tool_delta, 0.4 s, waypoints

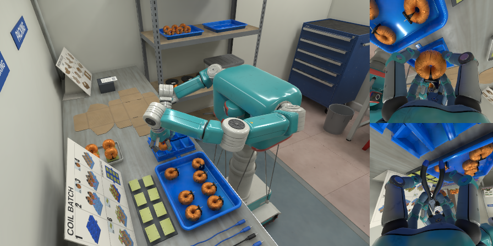R -113 667 838, -4 71 -70, 58 -56 -60, 41, tips 0 -32 122, 38 0 122, 0 22 121, -19 0 121. L -111 653 763, 4 94 35, -76 25 -60, 55, tips 0 35 123, 37 0 123, 0 -34 123, -32 0 122. Base. Camera 1604, -1 58 81, 100 2 0

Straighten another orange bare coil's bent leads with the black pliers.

R505504499499500498485t499511496i478514494m490467476r536506468 L499501499500500499485t500482494i473501490m502527489r523501491 B500500500
